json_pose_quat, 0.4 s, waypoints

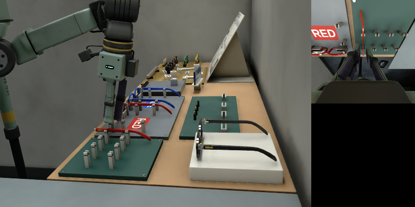R 641 -176 884, -21 0 -98, 1 -100 0, 16. Camera 903 -825 1119, -22 93 -30, 98 21 -7
{"arm": {"position": [0.641, -0.176, 0.884], "rotation": [0.002, 0.995, 0.004, -0.104], "gripper": 0.016}}

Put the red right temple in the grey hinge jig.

{"arm": {"position": [0.642, -0.176, 0.860]}}
